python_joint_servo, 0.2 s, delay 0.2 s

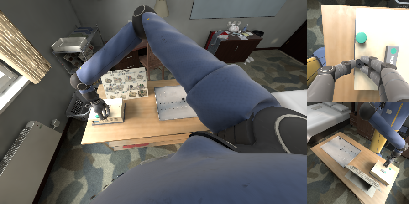R joints 97 4 -120 100 -60 2 -155, 659 133 925, 0 0 -100, 94 -35 0, 11, tips 0 -16 176, 15 16 178, -15 18 178. Torso joints 837. Base. Head -26 53. Camera 125 -35 1645, 54 -26 -80, -43 -90 0
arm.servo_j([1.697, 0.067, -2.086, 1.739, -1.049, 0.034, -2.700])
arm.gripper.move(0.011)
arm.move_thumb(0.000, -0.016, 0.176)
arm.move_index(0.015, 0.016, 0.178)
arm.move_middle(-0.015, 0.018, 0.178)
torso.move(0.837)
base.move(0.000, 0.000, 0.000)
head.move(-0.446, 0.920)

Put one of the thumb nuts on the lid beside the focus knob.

arm.servo_j([1.628, 0.094, -2.000, 1.716, -1.141, -0.012, -2.089])
arm.gripper.move(0.000)
arm.move_thumb(0.000, 0.006, 0.166)
arm.move_index(0.015, -0.003, 0.170)
arm.move_middle(-0.015, 0.000, 0.171)
